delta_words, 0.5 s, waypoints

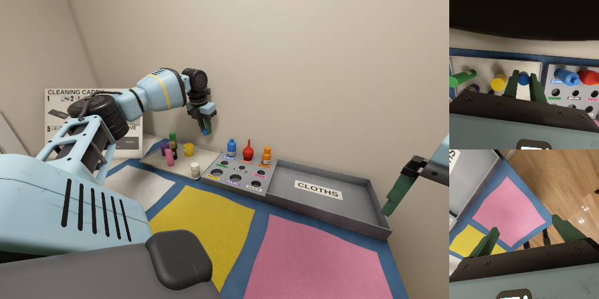R 284 204 131, 0 100 0, 57 0 -82, 110. L -78 289 667, 13 97 18, 84 -1 -55, 23. Base. Head 55 30. Camera 407, 0 50 87, 100 0 0

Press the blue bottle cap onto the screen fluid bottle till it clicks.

R right 0 L right 73 up 33 near 40 ccw 7 close 22 B501500499 E496497
